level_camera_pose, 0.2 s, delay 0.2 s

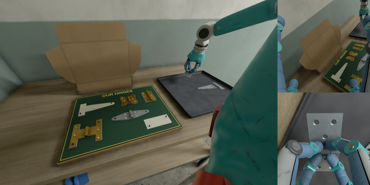R 315 276 572, 2 98 19, 6 19 -98, 11, tips 0 -11 121, 13 0 122, 0 13 122, -13 0 123. L -278 -100 60, 42 17 89, 87 -36 -34, 126, tips 0 73 123, 73 0 123, 0 -73 123, -73 0 123. Base. Head -47 38. Camera 360, 0 62 79, 100 0 0
R579569393502598519506519402011t500500500i500500500m500500500r500500500 L431475265542517589587464466126t500500500i500500500m500500500r500500500 B500500500 E500500

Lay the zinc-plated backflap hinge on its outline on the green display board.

R558567378497596529493529404000t500522484i468500474m500467474r533500473 L430475265
